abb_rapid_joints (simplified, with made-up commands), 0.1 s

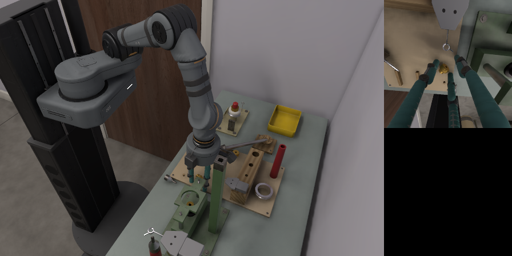R joints -57 83 55 104 -6 26 104, 474 -22 20, -2 1 -100, 69 -72 -3, 48. Torso joints 798. Base. Camera 654 -574 805, -26 68 -68, 93 36 0
MoveAbsJ [-57.3,82.6,55.3,104.0,-6.0,25.7,104.2], v10, fine, tool0;
g_MoveTo 47.8;
Set_torso [797.8];
Set_base [0.0,0.0,0.0];

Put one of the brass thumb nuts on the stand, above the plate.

MoveAbsJ [-57.4,82.7,56.0,103.9,-5.7,24.8,104.3], v40, fine, tool0;
Set_base [0.0,-0.1,0.0];
